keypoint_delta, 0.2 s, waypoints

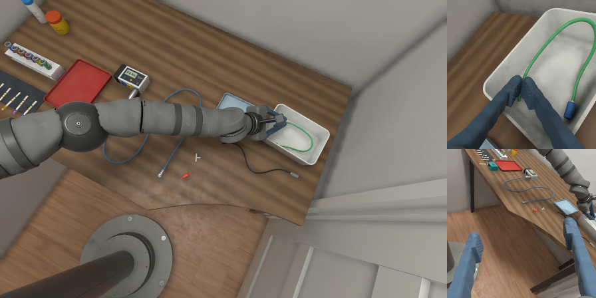R -34 460 -299, -32 43 85, 75 -43 50, 124. L 238 690 312, 75 58 31, 3 45 -89, 0. Camera 746, 6 95 29, 100 -6 0

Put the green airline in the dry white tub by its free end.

L500500501500503490500495506
